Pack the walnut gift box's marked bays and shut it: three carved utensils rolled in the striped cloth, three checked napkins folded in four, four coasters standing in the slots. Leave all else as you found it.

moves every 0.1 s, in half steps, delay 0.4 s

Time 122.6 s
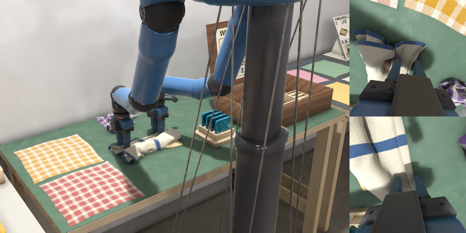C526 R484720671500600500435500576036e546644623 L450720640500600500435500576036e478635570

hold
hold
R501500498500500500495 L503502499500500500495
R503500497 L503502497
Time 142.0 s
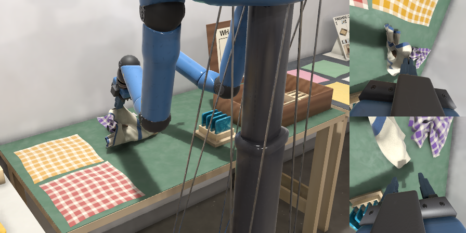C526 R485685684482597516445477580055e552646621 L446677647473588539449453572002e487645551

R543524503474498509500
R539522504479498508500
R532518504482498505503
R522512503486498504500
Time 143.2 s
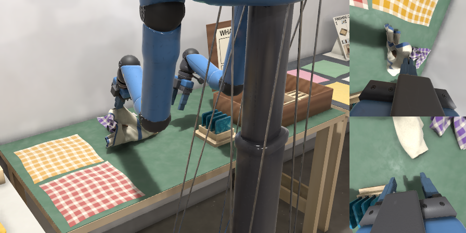C526 R504695685470593478442500582065e558646626 L446677647473588539449453572002e487645551

L502488501
L504484501501500503500
L506482502
L506480502504500501500
L505478504504500501500
L506478502
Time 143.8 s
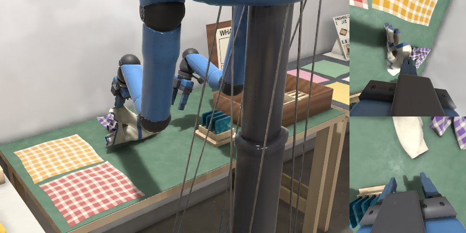C526 R504695685470593478442500582065e557646627 L446676647472588539449453572002e487644551

L506478502503500503500
L506478502
L506478502
L505478504504500501500
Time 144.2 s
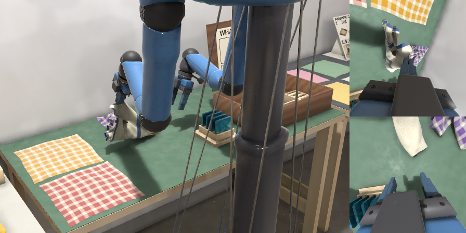C526 R504695685470593478442500582065e557646627 L447672648471587540450450571002e487644551

L503482503
L504484501501500503500
L504488501
L502492501502500501500
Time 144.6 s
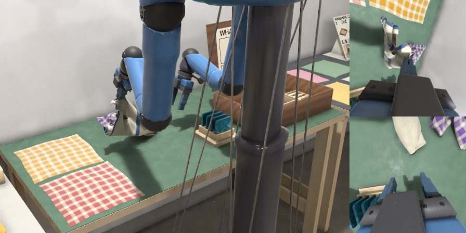C526 R504695685470593478442500582065e557646627 L448667648470586542450449570002e488644552

hold
hold
hold
hold
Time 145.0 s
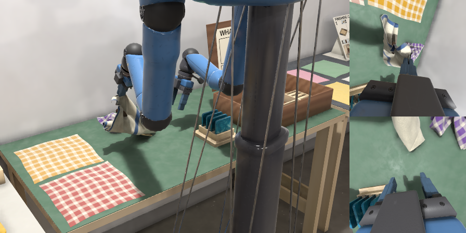C526 R504695685470593478442500582065e557646627 L449664649469585543451447569002e488644553

hold
hold
L504496501
L506494502
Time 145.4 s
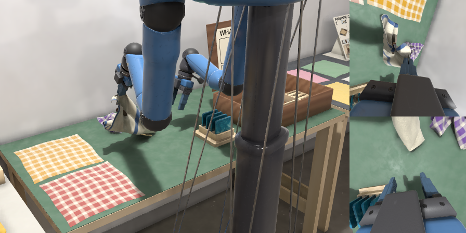C526 R504695685470593478442500582065e557646627 L449663649469585543451447569002e488644553

L509490505502500501500
L512488508503500503500
L514484509505500504500
L516482509
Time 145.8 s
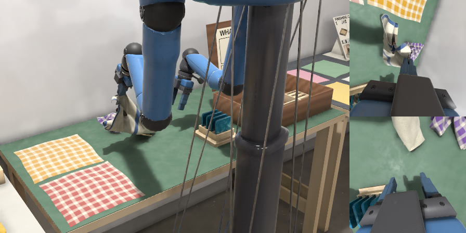C526 R504695685470593478442500582065e557646627 L449663649469585543451447569002e488644553

L518482510503500503500
L517484512505500504500
L517484512505500504500
L518482510505500504500
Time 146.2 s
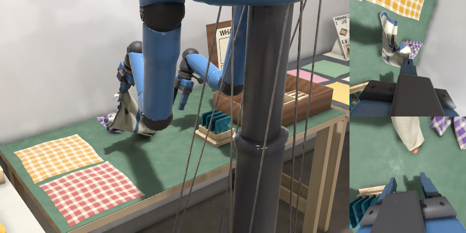C526 R504695685470593478442500582065e557646627 L452661651468583545452445568002e489644553

L518480510
L517482512504500501500
L517482512506500502500
L518482510505500504500
